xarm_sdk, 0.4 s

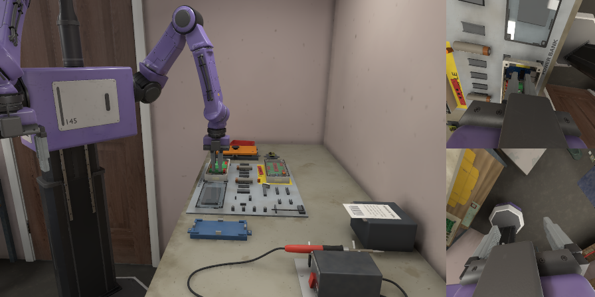R 415 -280 229, 0 0 -100, 0 -100 0, 94. L 332 368 52, 0 -1 -100, -77 -63 1, 14. Base. Camera 1125 -410 439, -67 69 -27, 72 70 -1
right.set_servo_cartesian([415.2, -280.5, 228.9, -180.0, 0.0, 0.0])
right.set_gripper_position(850)
left.set_servo_cartesian([331.9, 367.9, 51.7, 179.6, -0.6, -50.7])
left.set_gripper_position(125)
base.move(0.0, 0.0, 0.0)

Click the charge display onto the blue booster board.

right.set_servo_cartesian([415.2, -280.1, 229.1, -180.0, 0.0, 0.0])
left.set_servo_cartesian([396.4, 389.6, 63.6, 175.5, -13.4, -59.7])
left.set_gripper_position(219)
